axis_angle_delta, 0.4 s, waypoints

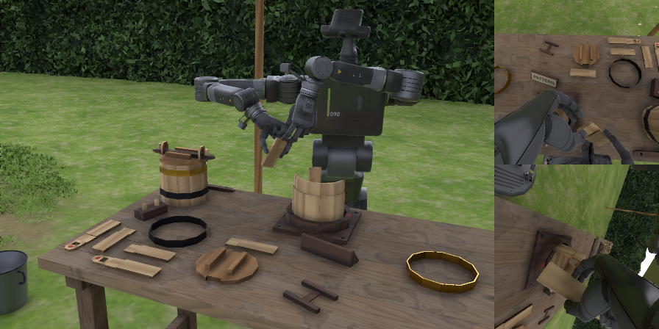R 406 -244 209, 81 12 -57, -31 92 -25, 38, tips 16 19 124, 24 72 125, 6 72 126, -10 42 56, -22 42 51. L 465 -203 286, -41 -46 -79, -85 -13 51, 22, tips 15 -28 124, 24 -65 125, 6 -65 125, -10 -40 66, -22 -39 60. Base. Camera 1875 -111 638, -94 -14 -31, -15 99 0

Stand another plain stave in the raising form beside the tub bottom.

right position: 0.1 0.0 -0.1; rotation: 0.73 0.68 0.05 0.1; gripper: 2.3; thumb: 0.1 1.2 -0.2; index: -0.1 -0.5 -0.1; middle: 0.0 -0.6 -0.1; ring: 0.0 0.0 0.0; little: 0.1 -0.1 0.1
left position: -0.5 -0.4 -1.0; rotation: -0.46 0.62 0.64 0.6; gripper: 2.1; thumb: 0.0 0.0 0.0; index: 0.0 0.0 0.0; middle: 0.0 0.0 0.0; ring: 0.0 0.0 0.0; little: 0.1 -0.1 -0.1
base: 0.0 0.0 0.0
